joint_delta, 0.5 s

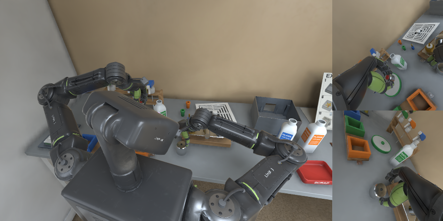R joints 84 37 -78 123 72 -68 31, 397 -17 84, 0 -1 -100, 56 83 -1, 57, tips 15 11 125, 24 83 126, 7 83 125, -10 40 66, -22 39 60. L joints 118 53 -80 123 88 -95 69, 407 180 253, -1 -1 -100, -100 0 1, 17, tips 15 -28 125, 25 -60 125, 6 -61 125, -10 -43 56, -22 -41 51. Torso joints 275. Base. Camera -156 -188 716, 72 32 -61, 36 -93 -5

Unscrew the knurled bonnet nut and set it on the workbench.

R578468516444489407663499t500500500i500498500m499499500r500500500l500500500 L500500500500500500500485t502482495i498510496m500508496r500500500l500500500 B500500500
